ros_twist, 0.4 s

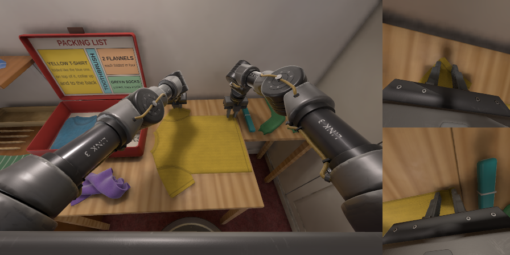R 691 -219 14, 4 -1 -100, 3 -100 1, 27. L 759 82 17, 38 2 -93, 4 -100 0, 27. Base. Head 0 52. Camera 123 0 626, 62 0 -79, 0 -100 0

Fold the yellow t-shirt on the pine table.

right_twist: {linear: {x: 0.000, y: 0.006, z: 0.000}, angular: {x: 0.01, y: -0.01, z: 0.00}}
right_gripper: {position: 0.017}
left_twist: {linear: {x: 0.003, y: 0.000, z: -0.003}, angular: {x: 0.00, y: 0.00, z: 0.00}}
left_gripper: {position: 0.017}
cmd_vel: {linear: {x: 0.000, y: 0.000}, angular: {z: 0.000}}
head: {pan: 0.00, tilt: 0.00}
